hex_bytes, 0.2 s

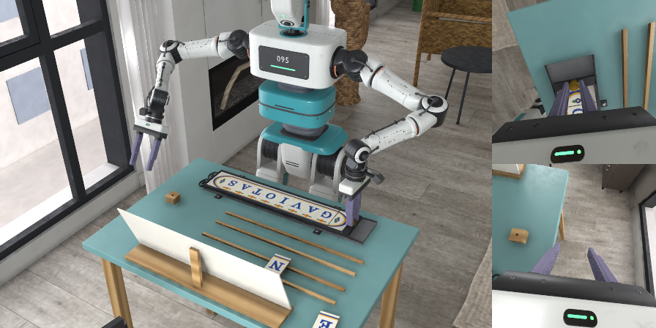R -434 1089 1784, -31 83 -46, -84 -1 54, 70. L 305 1128 1464, 0 100 0, -60 0 -80, 24. Base. Camera 1168, -2 52 85, 100 4 0

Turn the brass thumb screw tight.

8008008008008008007317FD8098017FF801D49FF1800800800
